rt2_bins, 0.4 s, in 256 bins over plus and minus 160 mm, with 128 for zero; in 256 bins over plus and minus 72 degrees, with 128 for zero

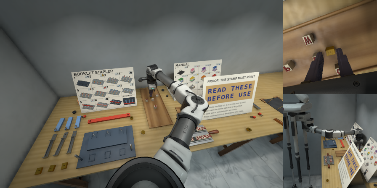R 857 -19 852, 0 -1 -100, 99 16 -1, 28. Base. Camera 252 7 1419, 72 6 -69, 8 -100 0

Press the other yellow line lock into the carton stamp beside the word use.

0 128 127 114 128 127 130 191 128 128 128
